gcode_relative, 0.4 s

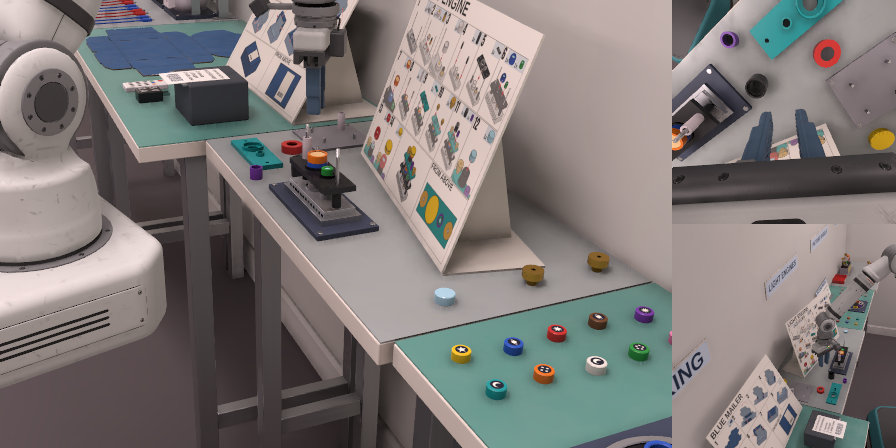R 560 156 105, 1 -1 -100, 74 68 0, 24. Base. Camera -191 -827 481, 57 70 -42, 78 -62 2

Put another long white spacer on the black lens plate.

G91 G1 X52.4 Y40.6 Z-6.4 A-0.7 B-0.9 C34.2 S23.6
